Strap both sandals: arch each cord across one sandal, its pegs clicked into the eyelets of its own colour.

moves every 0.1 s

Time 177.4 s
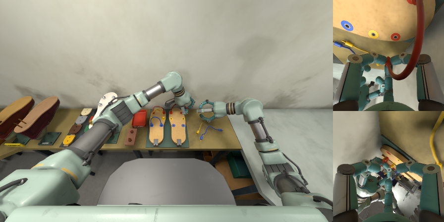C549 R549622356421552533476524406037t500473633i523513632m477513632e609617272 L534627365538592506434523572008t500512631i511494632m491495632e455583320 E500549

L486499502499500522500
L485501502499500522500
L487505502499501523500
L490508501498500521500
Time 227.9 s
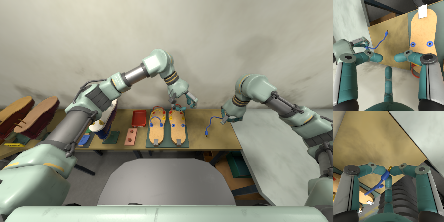C549 R580617339504600508524507403012t500484632i511506632m488507631e627577288 L529596341555581480418546465029t500522632i520489632m481489633e436568323 E500549

R481461513509482494500 L505493500501495498500
R480470514510481494500 L504496499501496498500
R479478515510481495500 L502499498501496498500
R478482516510481495500 L499501497501496498500
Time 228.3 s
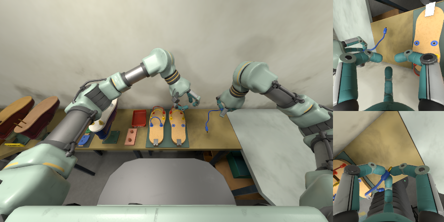C549 R573606345507597522547516413012t500484632i511506632m488507631e623573295 L531594342558580485422549461029t500522632i520489632m481489633e436569323 E500549

R478485516510481495500e485502515 L495502496502496498500
R477487516510481494500 L491503495503496497500
R478488516509483495500 L484504492505495494500
R479489515508485496500 L480505489505494492500
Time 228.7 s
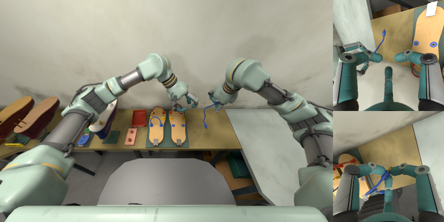C549 R565601352507593535567522429012t500484632i511506632m488507631e617573300 L529596340561578491426553459029t500522632i520489632m481489633e431572321 E500549

R486492510505490497500 L483503491504496493500
R492495504
Rt500505497i499497499m502496499
hold
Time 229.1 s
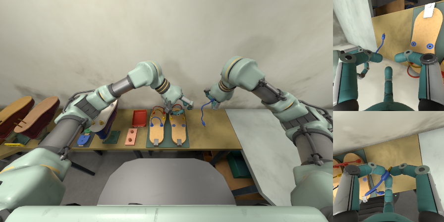C549 R562599355506592540574523436012t500484632i511506632m488507631e615575302 L525596338566575496431559458029t500522632i520489632m481489633e425577319 E500549

hold
hold
hold
hold
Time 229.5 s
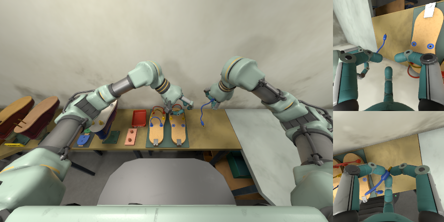C549 R562599355506592540574523436012t500484632i511506632m488507632e615575302 L525597338566575496431559458029t500522632i520489632m481489633e424577319 E500549

hold
hold
hold
Le499496501
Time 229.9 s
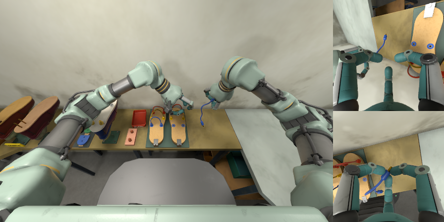C549 R562599355506592540574523436012t500484632i511506632m488507632e615575302 L525597339566575496431559458029t500522632i520489632m481489633e424577319 E500549

L499498498e495484503
Le490472504
Le488465504
Le492464504
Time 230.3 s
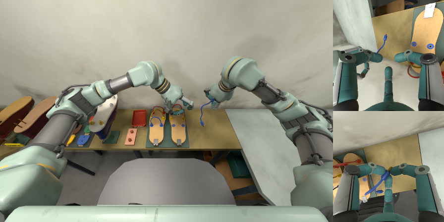C549 R562599355506592540574523436012t500484632i511506632m488507632e615575302 L525596338566575496431559459029t500522632i520489632m481489633e421569320 E500549

L499499499e493463503
Le495464502
Le498463502
Le501465501
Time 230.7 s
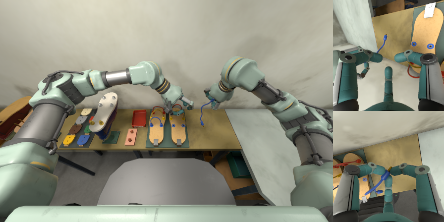C549 R562599355506592540574523436012t500484632i511506632m488507632e615575302 L525597338566575496431559458029t500522632i520489632m481489633e419555321 E500549

Le502467500
hold
hold
hold
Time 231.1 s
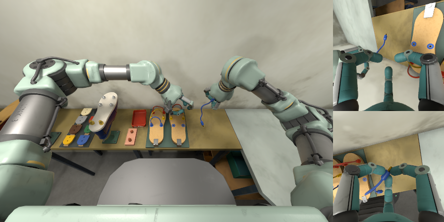C549 R562599355506592540574523436012t500484632i511506632m488507632e615575302 L525596338566575496431559458029t500522632i520489632m481489633e419545321 E500549

hold
L508512495498500497500
L518527491495499495500
L527540487492499492500
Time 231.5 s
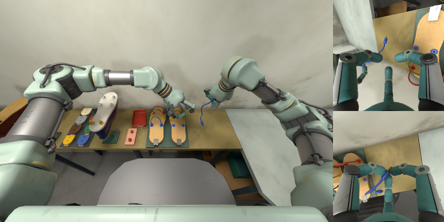C549 R562599355506592540574523436012t500484632i511506632m488507632e615575302 L530602337569572493433560456029t500522632i520489632m481489633e421550321 E500549

L531542488491499490500
L534538490491500490500
L535530493492500491500
L533517498494499493500
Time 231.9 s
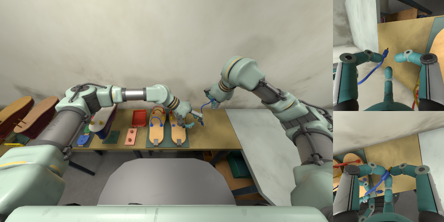C549 R562599355506592540574523436012t500484632i511506632m488507632e615575302 L543616334577562485440562449029t500522632i520489632m481489633e429568322 E500549

Ri500497499m502496497 L528506502496499495500
L517499502
hold
L500498499
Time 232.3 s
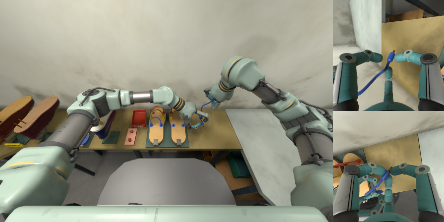C549 R562599355506592540574523436012t500484632i511506632m489507631e614575302 L549616335579559484443562447029t500522632i520489632m481489633e435573322 E500549

hold
hold
L501502496499501499500t500495500i497502500m504502500
L503504493497502500500t500494500i496502500
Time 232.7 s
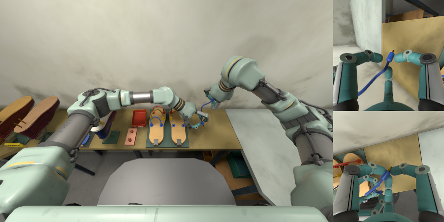C549 R562599355506592540574523436012t500484632i511506632m489507631e615575302 L549617334579559483443562447026t500520632i519489632m482490633e435574322 E500549

L503504494496507505500m504502500
L501501496495511510500t500496500i496502500m504502500
L500498499495515513500t500497500i496502500m504502500
L500498499495515513500t500497500i496502500m504502500
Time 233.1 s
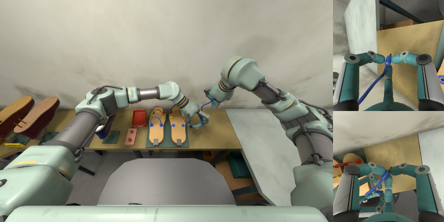C549 R562599355506592540574523436012t500484632i511506632m489507631e615575302 L549618333568566469429551452015t500515633i514492632m486492633e443572323 E500549

L500497499496510509500t500496500i496502500m504503500
Lt500496500i496502500m504503500
L498498498500501501500t500501500i501500500m504503500
Lt500500499i500501499m501500499
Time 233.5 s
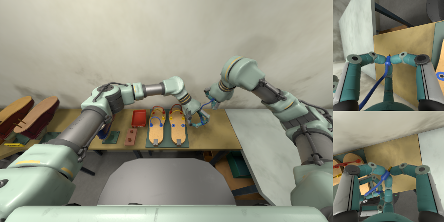C549 R562599355506592540574523436012t500484632i511506632m489507631e614575302 L549618333562569463423546456011t500514633i513492633m490495633e449569324 E500549

Lt500493495i491506493m508504493
L499499499t500487492i484509488m514507488
Lt500487492i484509488m514508488
hold
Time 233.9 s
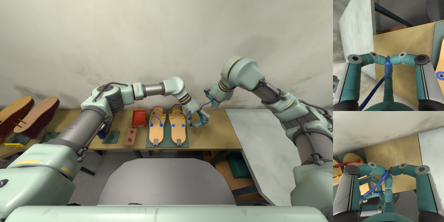C549 R562599355506592540574523436012t500484632i511506632m489506631e614575302 L549618333562569463423546456008t500512632i511493631m491495631e449569324 E500549

Lt500489492
R498499498500501501500 L497498499500501500500
R493501496499503503500 L487494499504505502500
R488504493498507507500 L476491500508509505500
R482507491496510510500 L468489501511512507500
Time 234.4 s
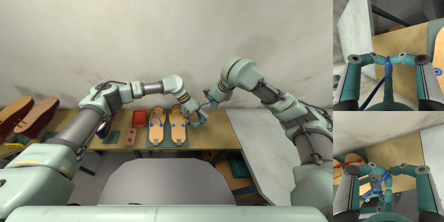C549 R560600354504592538570525433012t500484632i511506632m489506631e614575302 L545617333558572463420545462008t500512632i511493631m491495631e447567324 E500549

R480509490495512513500m501497499 L466490501512514507500e489476503
R480509490495513514500 L468492500512515507500
R482509491495514514500 L471493501513515507500
R482509491495514514500 L473496500513514507500
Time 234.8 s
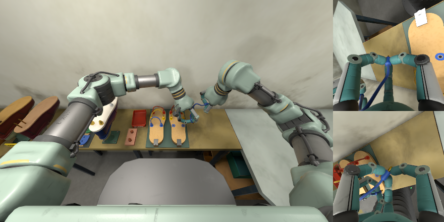C549 R553604350494594533554531421012t500484632i511506632m488507631e613578302 L534615333545582466411542484008t500512632i511493631m491495631e443559325 E500549

R482510490494514514500 L475497501512514507500
R482511490494513515500e494519496 L476499501512514507500
R482511491495513514500e495522494 L477500501512515507500
R483513491495513514500 L479504501513515507500
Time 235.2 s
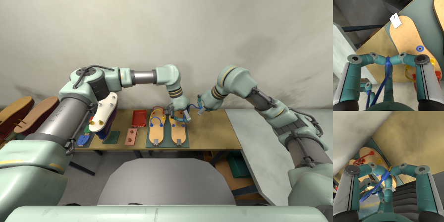C549 R547609347482594528533532411012t500484632i511506632m488507631e612584300 L525615334532591472406535507008t500512632i511493631m491495631e440553325 E500549

R484513491495513514500 L481506502513515507500
R486515492495513513500 L483509504513514507500
R487517493496512512500 L484512506513514508500
R489519494496511511500 L486517508513515508500t500489491i486510489m514507490
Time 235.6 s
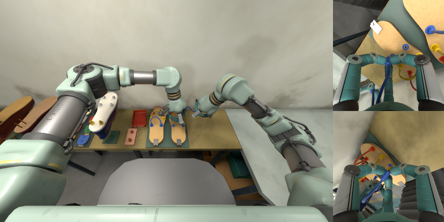C549 R541614345470592526512530405012t500484632i511506632m488507631e612591297 L518619336519597483407523529008t500512632i511493631m491495631e440551325 E500549

R491522495496510510500 L487521510512515507500
R495523496497509509500 L489525511511514506500
R497523497498507507500e495527483 L490526511510512505500
R498515498499504504500e495519489 L493517508507508504500
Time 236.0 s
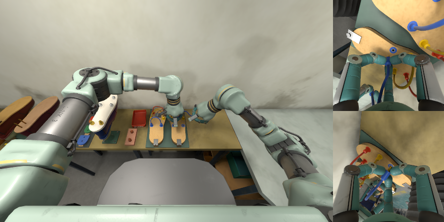C549 R539623343463589525498527404012t500484632i511506632m488507632e611601290 L514628341508600495413510548007t500512632i511493632m491495631e442555325 E500549

hold
L498500500
L499499499
hold
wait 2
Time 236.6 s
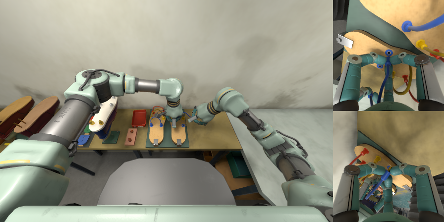C549 R538625343462589526496526404012t500484632i511506632m488507632e610603289 L513630342506600497414507550007t500512632i511493632m491495631e443556325 E500549

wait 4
L499503499501500500500
L499507499502500499500
L500510499
L499509499
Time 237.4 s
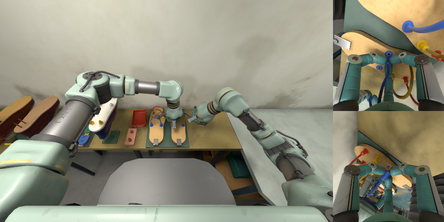C549 R538625343462589526496526404012t500484632i511506632m488507632e610603289 L513632342507600499414506551007t500512632i511493632m491495631e442558325 E500549

L499508499501500500500
L499507499
L499505499t500487490i485511488
Lt500486489i483512486m516508488
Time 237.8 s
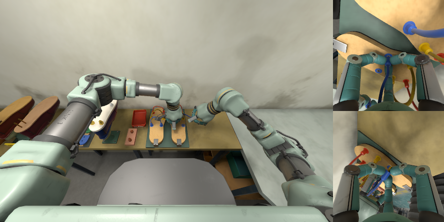C549 R539625343462589526496526404012t500484632i511506632m488507632e611603289 L513635343507600499414506551008t500512632i511493632m491495631e443560325 E500549

Lt500484487i481513483m518509485
Li481513482m519510484
hold
hold
L500504499
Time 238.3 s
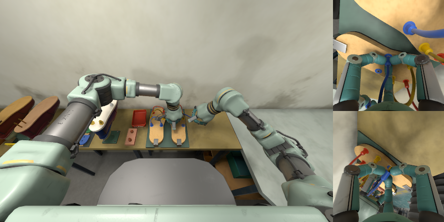C549 R539625344462589526496526404012t500484632i511506632m488507632e610603289 L513635343507600499414506551007t500512632i511493631m491495631e443560325 E500549

L500508499
L500511499
L500512499
Lt500485488i479512482m519511482
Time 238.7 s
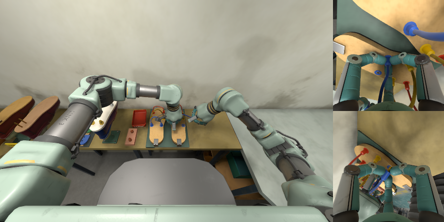C549 R539625344462589526496526404012t500484632i511506632m488507632e611603290 L513636343507600500414506551008t500512632i511493631m491495631e443561326 E500549

hold
L500504499
L499500499
L499499499
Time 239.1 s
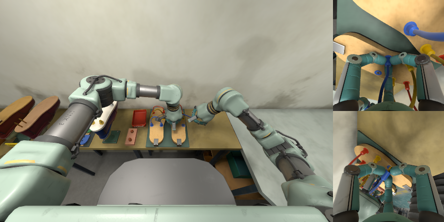C549 R539625344462589526496526404012t500484632i511506632m488507632e610603290 L513636343507600500414506551008t500512631i511493631m491495631e443561326 E500549

hold
hold
L500498499
L500497499
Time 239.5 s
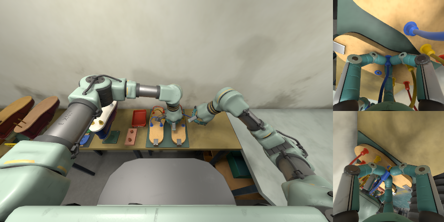C549 R539625343462589526496526404012t500484632i511506632m488507632e610603289 L513636342506600499414506551007t500512632i511493631m491495631e443561325 E500549

Lt500486489i481511484m518510484
L500498499t500488492i484509488m515508488
Lt500487490i482511485m517509485
Lt500485489i480512483m518510483
Lt500484488i480512482m519511482
Rm502496498
hold
Lt500488491i484509487m515508487
Lt500496497i494504496m506503496
L499499499t500501500i501500500m499500500
Lt500502500i502499500m498499500
Lt500503500i503498500m497498500
Lt500504500i503498500m497498500
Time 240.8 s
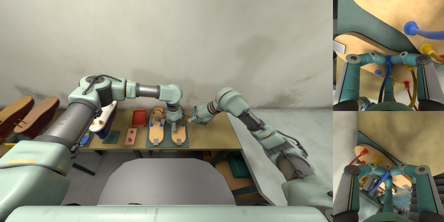C549 R539625343462589526496526404012t500484632i511506632m488507632e610603289 L513636342507600500414506551012t500514632i513493632m489495632e443561325 E500549

L499499499t500509500i508495501m491494501
Li506497501
Lt500505500
hold
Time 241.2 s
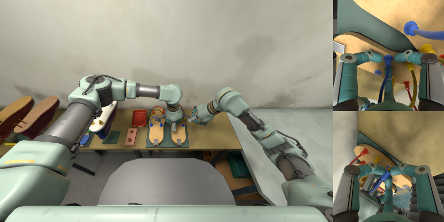C549 R539625343462589526496526404012t500484632i511506632m488507632e610603289 L513636342507600499414506551028t500523632i519489632m481489632e443561325 E500549

hold
hold
L499498499500501500500
L500493500
R498499498500500501500 L502486501500502500500
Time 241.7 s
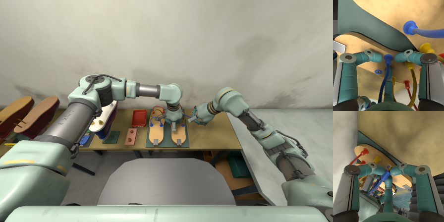C549 R538625343462589526496526404012t500484632i511506632m488507632e610603289 L513635343507600499414506551029t500523632i520489633m480489633e443560325 E500549

R491501498501502506500 L505477502500502500500
R483503498501503512500 L507470504500502500500
R478505497502504516500 L506465505500502500500
R477505498502505517500 L503463505500502499500
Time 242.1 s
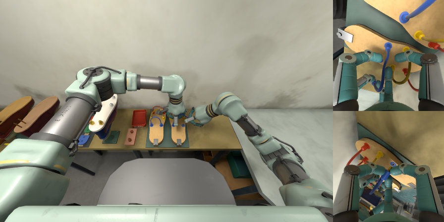C549 R532626343450582528489526404012t500484632i511506632m488507632e608608285 L515625344506600499416506554029t500523632i520489633m480489633e445554325 E500549

R476505497503505518500 L495465505500501492500
R477504498503505517500e480531477 L488470506500500487500
R484503498502503511500 L487480504500500488500
R491500499
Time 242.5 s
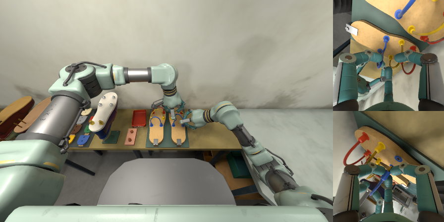C549 R525628343438571533479526406012t500484632i511506632m489507632e603619277 L513615347519598499418516554030t500523632i520489633m480489633e436551325 E500549

hold
R501500498
R506504491500501501500
R510507484499502502500
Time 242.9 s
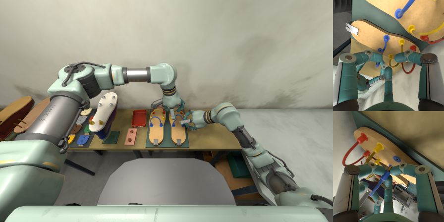C549 R526629341437570534478526406012t500484632i511506632m489507632e603620275 L513615346519598499418517554030t500523632i520489633m480489633e435551324 E500549

R513510479498502502500
R513509479498502502500
R509507485
hold
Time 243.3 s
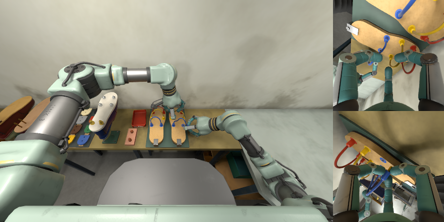C549 R531632335437570534476523406012t500484632i511506632m489507632e608621267 L513615347519598499418517554030t500523632i520489633m480489633e435551325 E500549

hold
hold
hold
hold
Rt500503499i500499500m501498499
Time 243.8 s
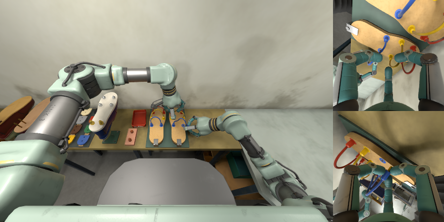C549 R531632335437570533476523406012t500484632i511506632m489507632e608621266 L513615346519598499418517554030t500523632i520489633m480489633e435551325 E500549

Rt500501500i499500500m501500500
Rt500498500i501501500m499501500
Rt500497500i503501500m497501500
Rt500496500i504502500m496502500
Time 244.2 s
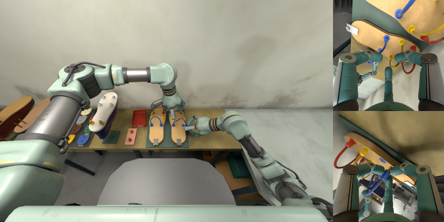C549 R531632335437570533476523406016t500482632i513507632m487508632e608621266 L513615346519598499418517554030t500523632i520489633m480489633e435551325 E500549

Rt500492500i509504500m491504500
Rt500492500i509505500m491505500
hold
Rt500498500
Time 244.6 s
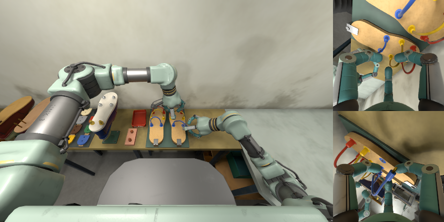C549 R531632335437570533476523406035t500474632i521512632m478512632e608621266 L513615347519598499418517554030t500523632i520489633m480489633e435551325 E500549

hold
hold
hold
R503495497 L499496499
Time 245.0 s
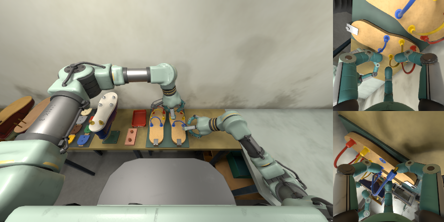C549 R531632335437570533476523406036t500474632i522513632m477513632e608621266 L513615346519598499418517554030t500523632i520489633m480489633e435551325 E500549

R510488493500499501500e509494496 L500492498502501499500
R520482489501498503500e519489489 L506489494504504497500
R529479485501497505500e527485481 L515488488506508494500
R533484483501496507500e529485474 L524491481508511492500
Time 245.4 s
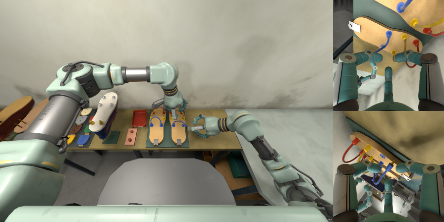C549 R539627331433567532477523405036t500474632i522513632m477513632e615617262 L517612344524597503422518560030t500523632i520489633m480489633e435550325 E500549

R533490484501495508500e524488470 L532496476510513491500
R531497486502494509500 L535503475511513491500
R530501487502494509500 L532509477511513490500
R524503489502495507500 L522509483509511492500
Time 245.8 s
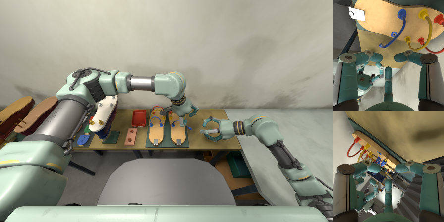C549 R550626326424558528481522404036t500474632i522513632m477513632e622614250 L529614337536593511435516574030t500523632i520489633m480489633e437555325 E500549

R513501494 L511505490
hold
R500499499500500500500
L499499499500500499500
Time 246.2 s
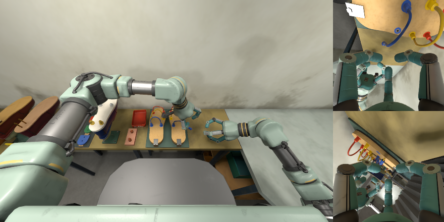C549 R553626326422556527482522404036t500474632i522513632m477513632e624613247 L531614335539591512439516577030t500523632i520489633m480489633e438559325 E500549

hold
hold
hold
R499493498501500500500 L500502495505506500500
